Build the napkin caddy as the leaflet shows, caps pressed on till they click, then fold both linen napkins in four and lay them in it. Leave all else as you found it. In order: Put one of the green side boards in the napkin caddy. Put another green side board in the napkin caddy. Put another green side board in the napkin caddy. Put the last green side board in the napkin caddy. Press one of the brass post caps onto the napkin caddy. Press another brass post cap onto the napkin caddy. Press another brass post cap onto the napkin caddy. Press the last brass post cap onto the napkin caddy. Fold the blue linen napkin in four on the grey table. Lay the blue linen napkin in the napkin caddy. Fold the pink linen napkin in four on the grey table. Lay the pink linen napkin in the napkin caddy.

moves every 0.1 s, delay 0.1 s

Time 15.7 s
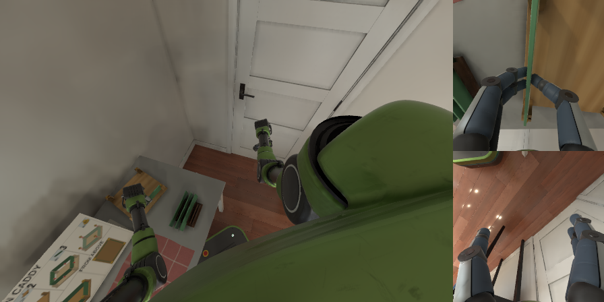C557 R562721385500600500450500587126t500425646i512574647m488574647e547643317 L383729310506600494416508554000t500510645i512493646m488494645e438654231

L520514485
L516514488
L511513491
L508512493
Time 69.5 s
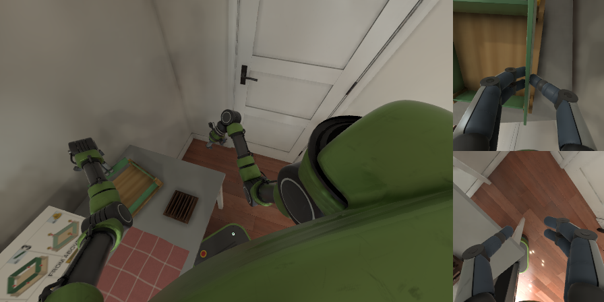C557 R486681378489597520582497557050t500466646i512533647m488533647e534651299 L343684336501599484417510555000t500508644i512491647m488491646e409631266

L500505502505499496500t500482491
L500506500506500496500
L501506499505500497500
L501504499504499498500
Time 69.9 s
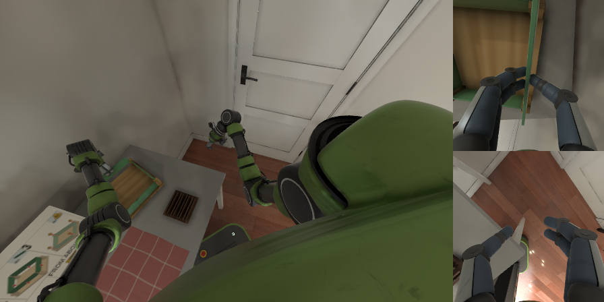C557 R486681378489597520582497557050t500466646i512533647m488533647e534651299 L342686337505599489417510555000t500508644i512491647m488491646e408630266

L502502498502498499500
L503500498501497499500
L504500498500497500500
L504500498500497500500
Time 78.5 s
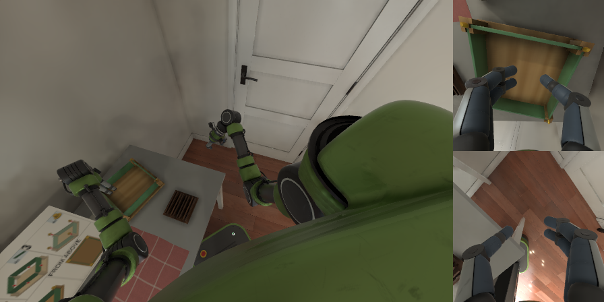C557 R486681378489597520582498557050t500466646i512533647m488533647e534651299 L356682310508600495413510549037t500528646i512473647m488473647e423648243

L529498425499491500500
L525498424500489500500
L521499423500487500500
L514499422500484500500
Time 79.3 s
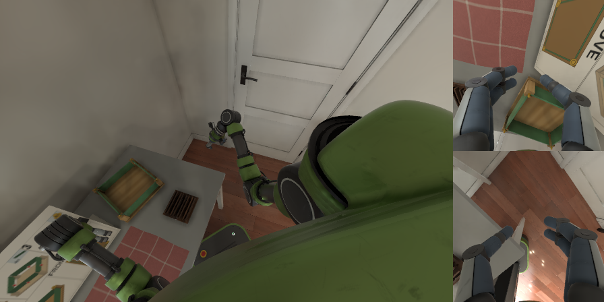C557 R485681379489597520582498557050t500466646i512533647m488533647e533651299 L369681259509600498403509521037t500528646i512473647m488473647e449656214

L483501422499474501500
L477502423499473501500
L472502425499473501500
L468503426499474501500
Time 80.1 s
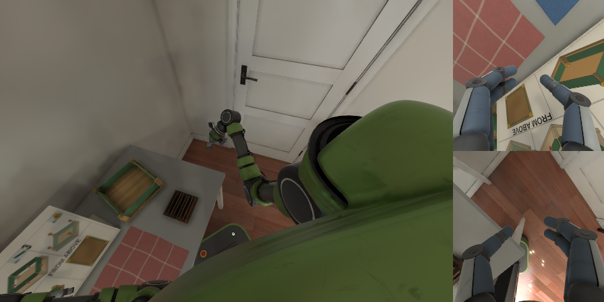C557 R485681379489597520582498557050t500466646i512533647m488533647e533651299 L353682209508600503407508464037t500528646i512473647m488473647e446656215

L455505433499484501500
L452505435498486501500
L449505437498488501500
L447505440499490501500
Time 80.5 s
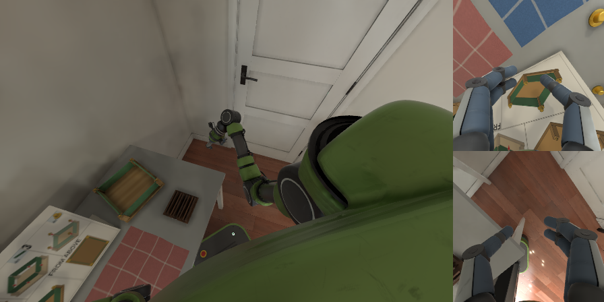C557 R485681379489597520582498557050t500466646i512533647m488533647e533651299 L339684187507600504416508446037t500528646i512473647m488473647e430654211

L445506442499491501500
L444508443499492501500
L445511445499493502500
L449517450499494502500
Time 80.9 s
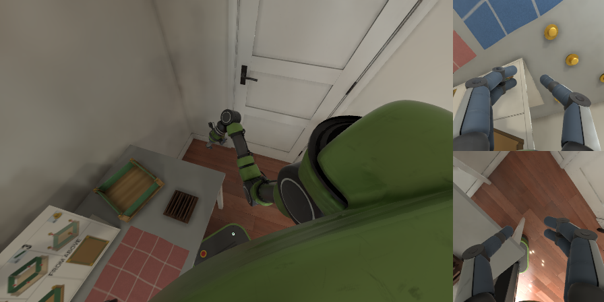C557 R486681379489597520582497557050t500466646i512533647m488533647e534651300 L321686167506600504423507437037t500528646i512473647m488473647e411648203

L456522457499496502500
L469525469499497501500
L482525481
L492521491499499501500
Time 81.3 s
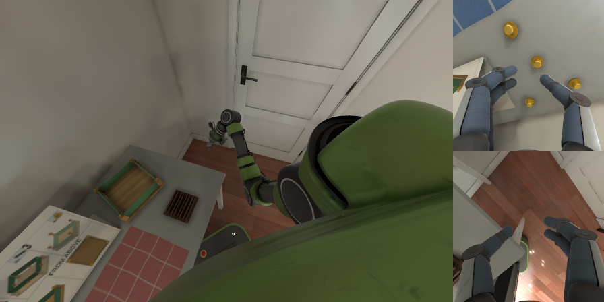C557 R486681379489597520582497557050t500466646i512533647m488533647e534651300 L305693152505600504426507433037t500528646i512473647m488473647e396637194

L497515496
L500508499
hold
hold
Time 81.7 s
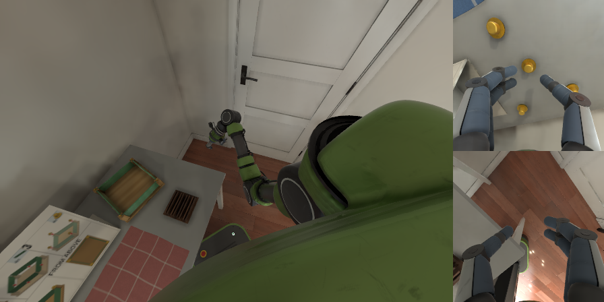C557 R486681379489597520582497557050t500466646i512533647m488533647e534651300 L303700150505600504427506432037t500528646i512473647m488473647e393635193

hold
hold
L502504499t500495500i500506500m500505500
L503510498
L503516497501500500500t500495500i500506500m500505500
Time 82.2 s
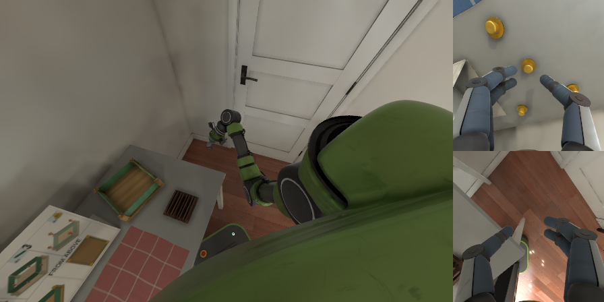C557 R486681379489597520582497557050t500466646i512533647m488533647e534651300 L303700150504600503427506432035t500527646i512474647m488474647e393635193

L502518498t500495500i500506500m500505500
L501516498t500495500i500506500m500505500
L501512499t500495500i500506500m500505500
L501507500t500495500i500506500m500505500
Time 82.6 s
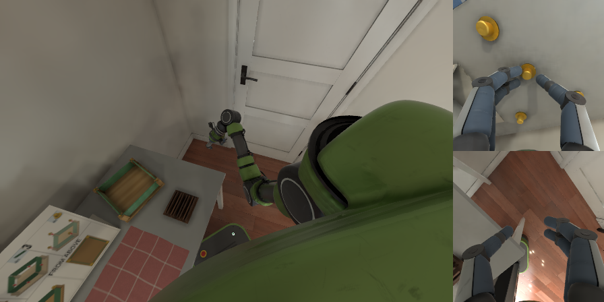C557 R486681379489597520582497557050t500466646i512533647m488533647e534651300 L303706150505600504427506432021t500520646i512482647m488481647e392634192

L502503500t500495500i500506500m500505500
Lt500495500i500506499m500505500
Lt500495500i500504499m500505500
Lt500500499i500501500m500502500
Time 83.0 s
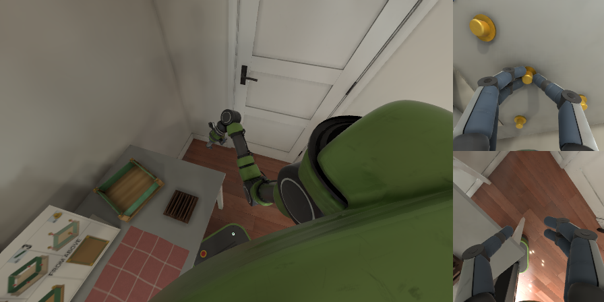C557 R486681379489597520582497557050t500466646i512533647m488533647e534651300 L303708149504600504427506432011t500515646i512488647m488486647e392634192

Lt500495497i500505498m500504498
Lt500490496i500509497m500507497
Lt500490496
L501499500i500507497
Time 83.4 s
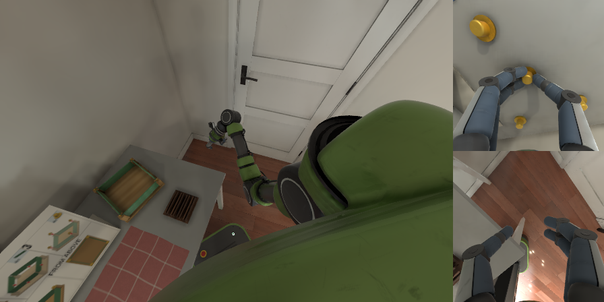C557 R486681379489597520582497557050t500466646i512533647m488533647e534651300 L304708149505600504427506432008t500514645i512489647m488488646e392634192

L501498500
L501490500
L501479500
L501459501
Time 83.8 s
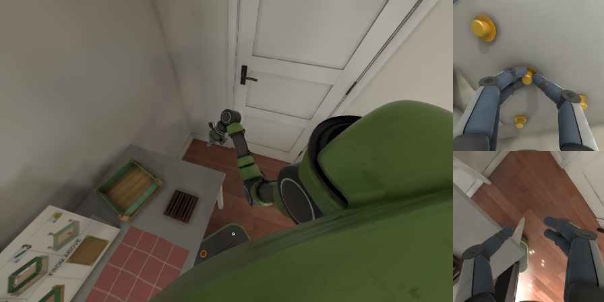C557 R486681379489597520582497557050t500466646i512533647m488533647e534651300 L304707149505600504427506432008t500514645i512490647m488488646e392634192

L502442503
L503428507t500490496i500508497m500507497
L506423512500501500500t500488496i500509497m500508497
L510423521500503500500t500487495i500510496m500509496
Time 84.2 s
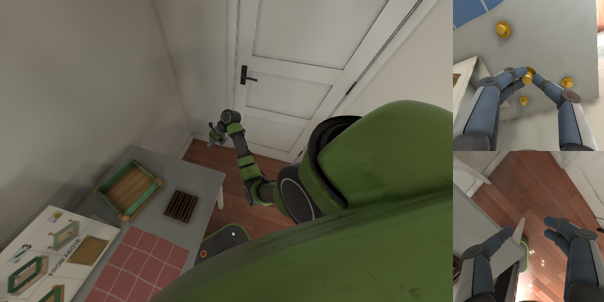C557 R486681379489597520582497557050t500466646i512533647m488533647e534651300 L304688151504600504427506432008t500514645i512490647m488488646e394636193

L513428531500504500500
L518443545501506499500
L522459557501507499500
L526475567501508499500
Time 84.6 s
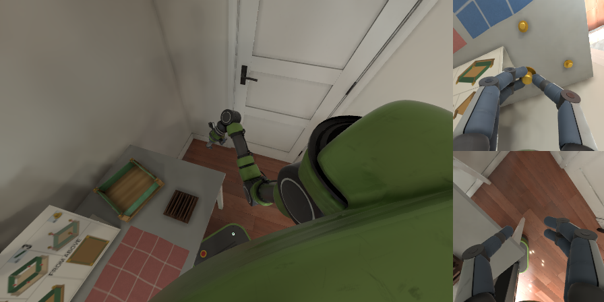C557 R486681379489597520582497557050t500466646i512533647m488533647e534651300 L308665162504600504423505436007t500513645i512490647m488488646e396638197

L526483573500509499500
L526484576500510499500
L524480576500510499500
L521474575501510500500
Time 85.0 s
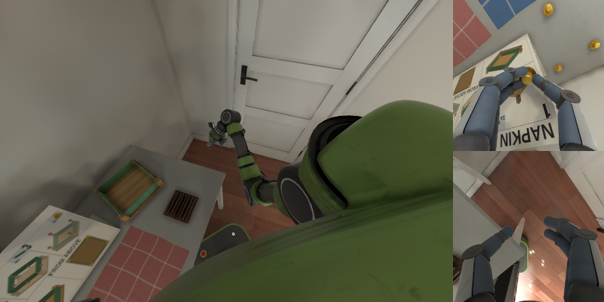C557 R486681379489597520582497557050t500466646i512533647m488533647e534651299 L316659187505600503417505444007t500513645i512490647m488488646e402644206

L519470574501510500500
L517467573501510500500
L515466573501510499500
L513467574501511499500
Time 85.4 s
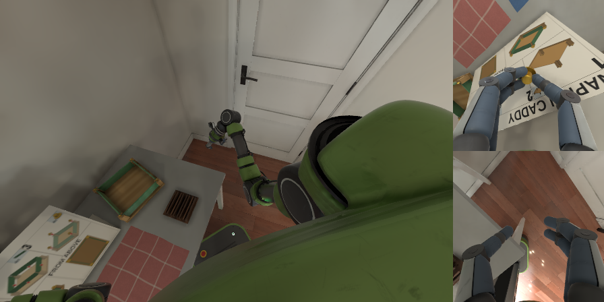C557 R486681379489597520582497557050t500466646i512533647m488533647e534651299 L322649212504600502411505454007t500513645i512490647m488488646e404645215

L510470576501512499500
L509475578500512500500
L507478579500512500500
L506482580500513500500
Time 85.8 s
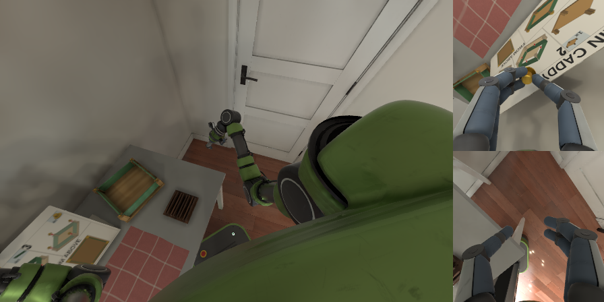C557 R486681379489597520582497557050t500466646i512533647m488533647e534651299 L325640237505600501406505467007t500513645i512490647m488488646e400642226

L505484580501513500500
L504488580501513500500
L503491580501513500500t500489495i500509496m500508497
L502496580501512500500t500488495i500510496
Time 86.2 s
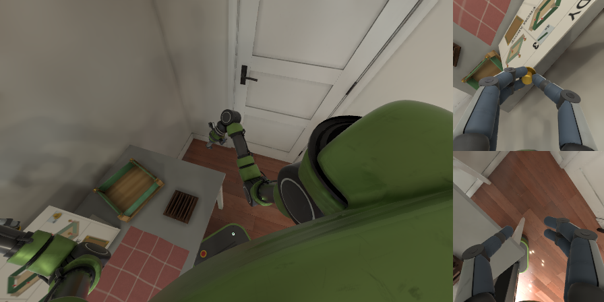C557 R486681378489597520582497557050t500466646i512533647m488533647e534651299 L326635265506600501402506482007t500513645i512490647m488488646e397638238

L501503579501511500500
L501514576501510500500
L501527571501509500500
L501542563501508500500
